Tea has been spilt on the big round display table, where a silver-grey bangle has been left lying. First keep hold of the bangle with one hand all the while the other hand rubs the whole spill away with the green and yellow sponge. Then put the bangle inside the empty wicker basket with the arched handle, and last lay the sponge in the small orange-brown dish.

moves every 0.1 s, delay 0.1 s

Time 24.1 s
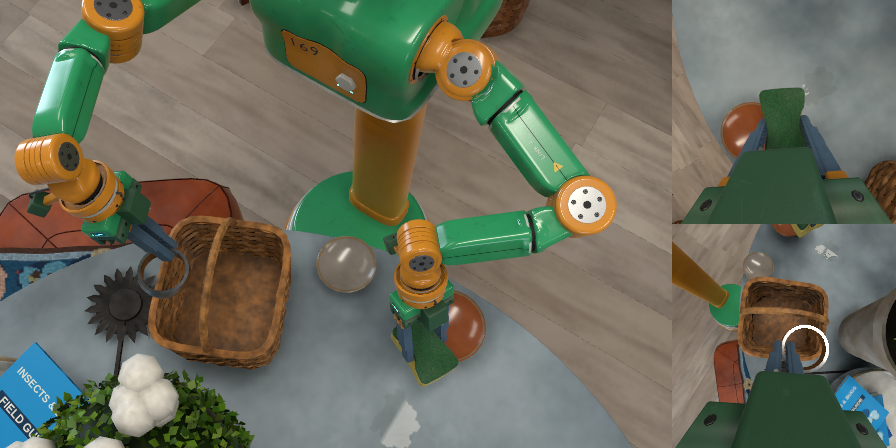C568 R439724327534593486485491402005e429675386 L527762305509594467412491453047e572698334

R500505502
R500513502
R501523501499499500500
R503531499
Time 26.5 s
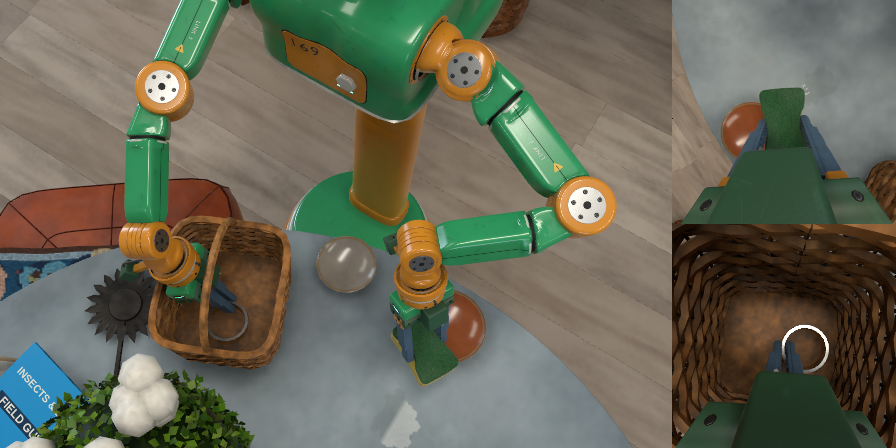C568 R452775323534593486486491401007e439703379 L527762305509594467412492453047e572699334

hold
hold
R500499503
R498495503
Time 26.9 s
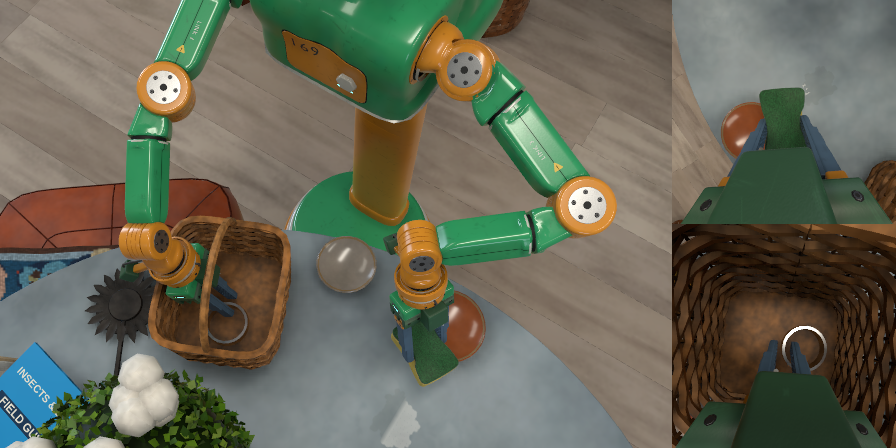C568 R452775323534593486486491401018e439703379 L527762305509594467412492453047e572699334

R494488502
R490478502
R487469503e487480502
R488464503e488476503
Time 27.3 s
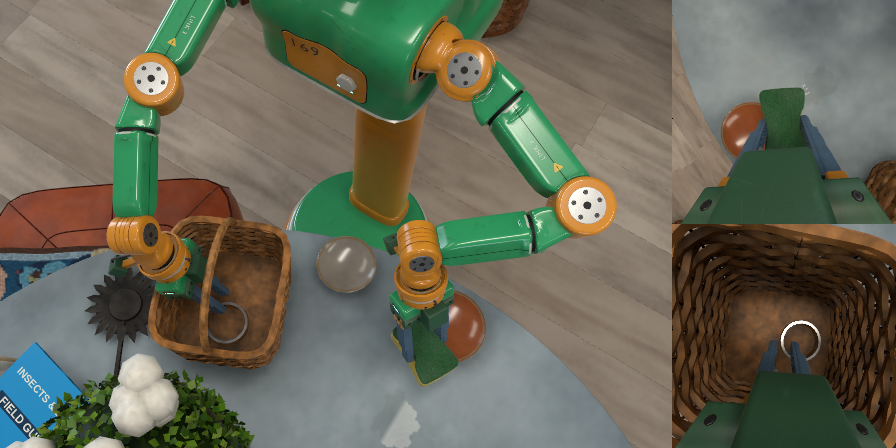C568 R448766323534593486486490402018e434697381 L527762305509594467412492453047e572699334

R491461504 L500499503
R494460505 L504500506
R495460506501500499500 L509501510
R493461507 L517503518
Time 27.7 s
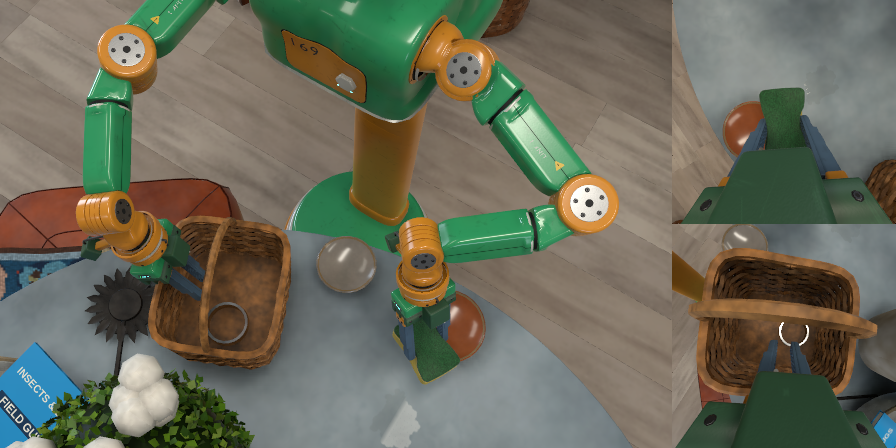C568 R444749324534593486485490402018e429687383 L529763307508594467412491453047e574697335

R489462508 L523506524499500500500
R487462510500500500500 L520510522
R486462512e496480508 L514514516
R487463513e498478507 L508516509
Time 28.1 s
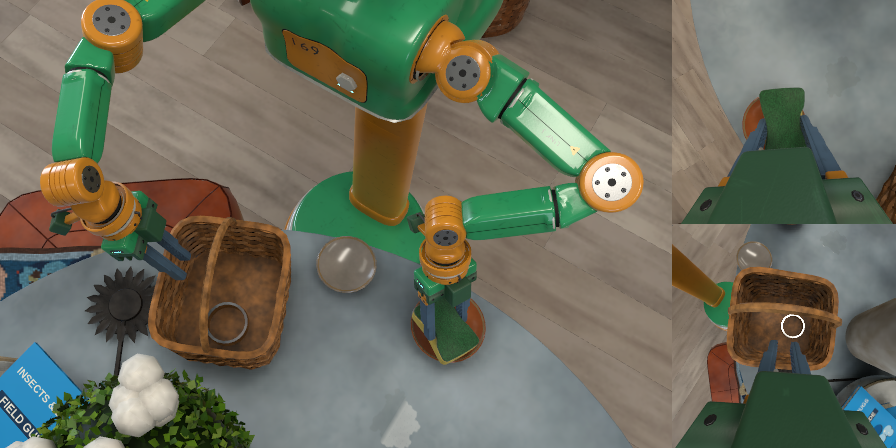C568 R439732327534593485485490402018e426678387 L537767315508594466412490453047e580693341

R490465514e497483507 L504517504
R494473511e499488505 L502516503
R497483508 L501512502
R499492505 L500507501
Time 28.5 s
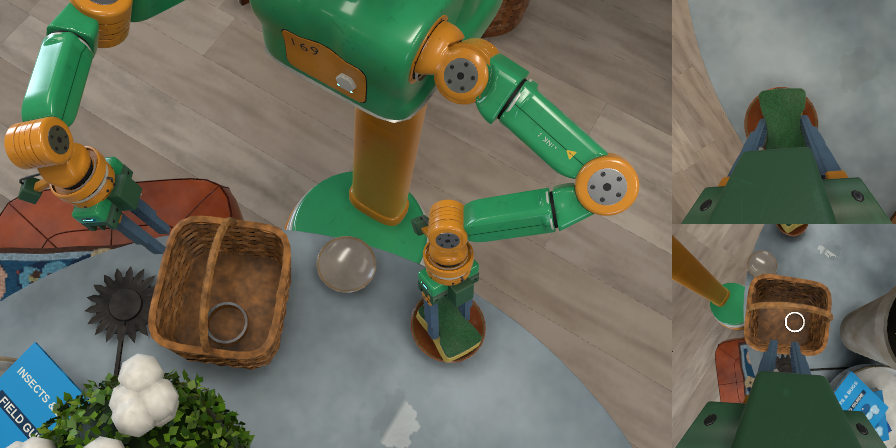C568 R436720331534593485485490402018e425672390 L538774316508594467412491453047e580696341

hold
hold
L500500501
hold
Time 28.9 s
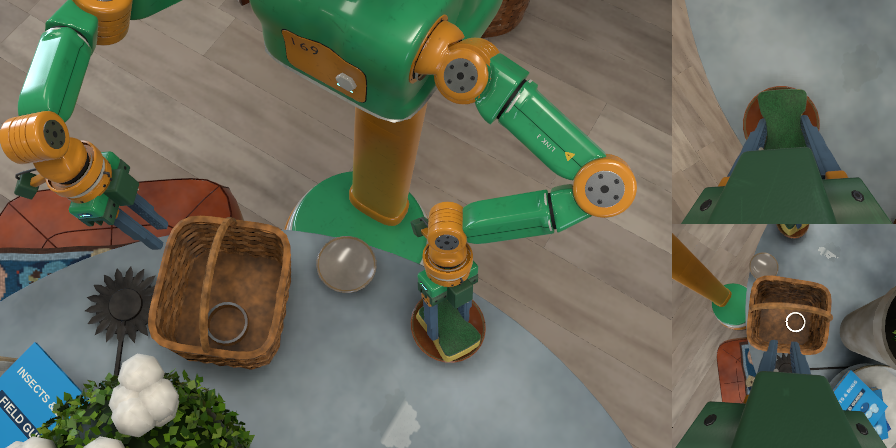C568 R436720332534593486485490402018e425672390 L538774316508594467412491453047e579696340

hold
hold
R500500501
hold
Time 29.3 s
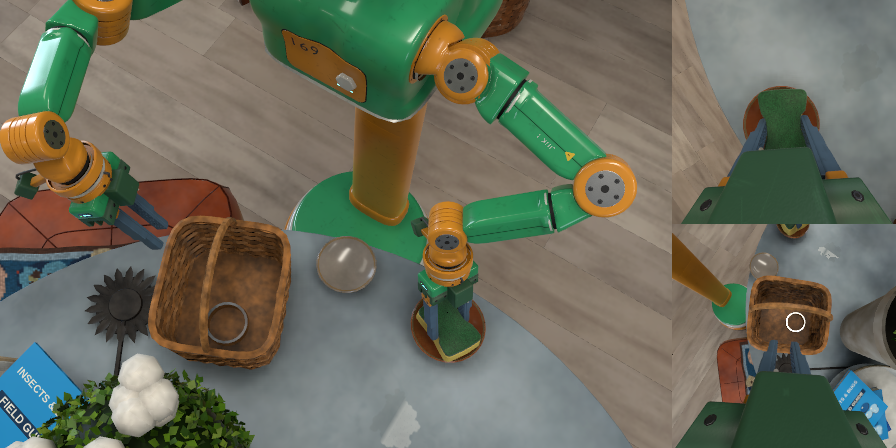C568 R436720332534593486485490402018e426672390 L538774316508594467412491453047e579696340

hold
hold
L500500501500500500529
hold
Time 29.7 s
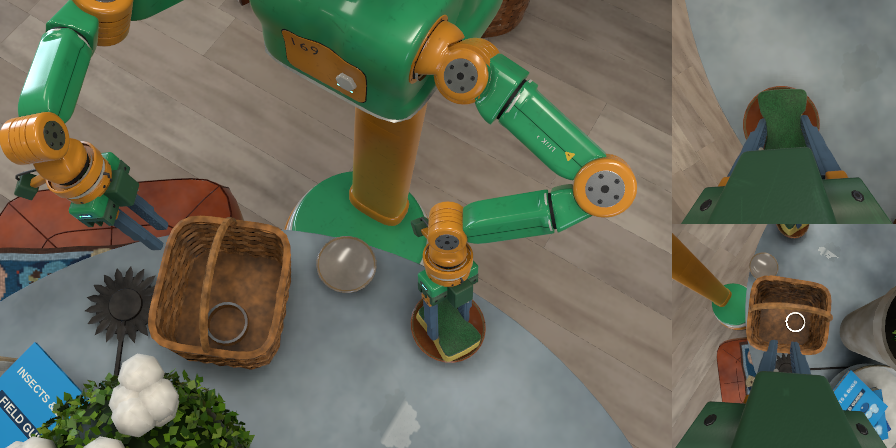C568 R436720332534593486485490402018e426672390 L538774316508594467412491453062e579696340

hold
hold
L500497501
L500491501
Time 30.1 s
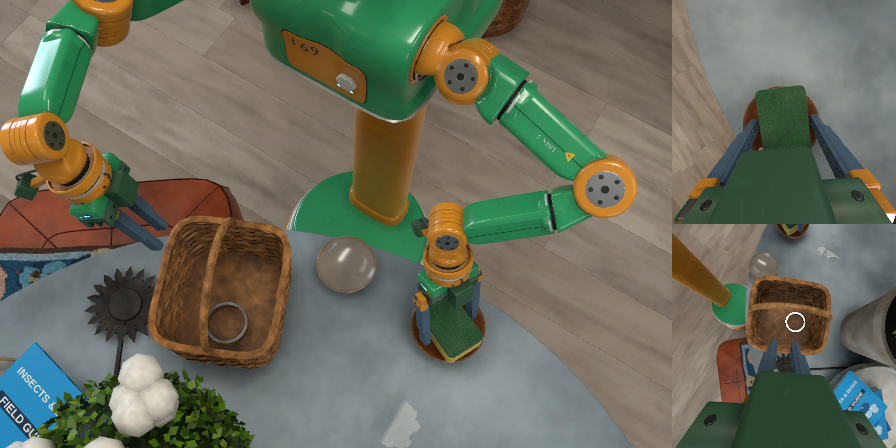C568 R436720331534593486485490402018e426672390 L538774316508594467412491453076e580696341

L499482499
L496472496
L489467488
L481469477
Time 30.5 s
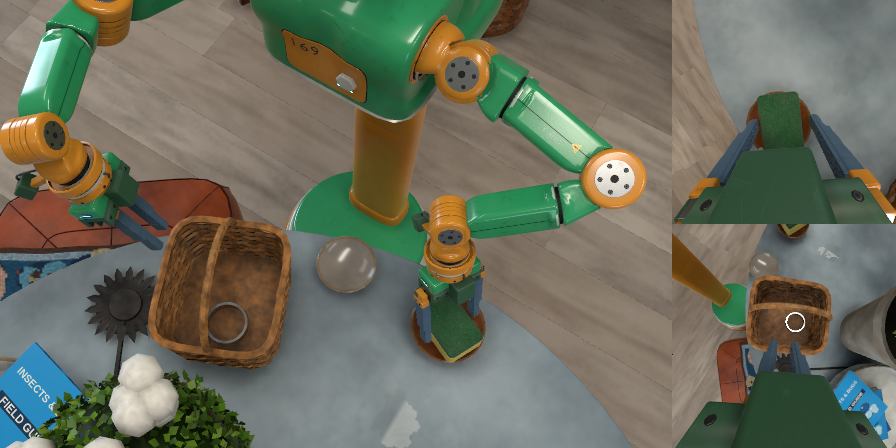C568 R436720332534593486485490402018e426672390 L536763313508594467412491453076e580693341

L477473471
L477476472500500500500
L481481479
L488487486
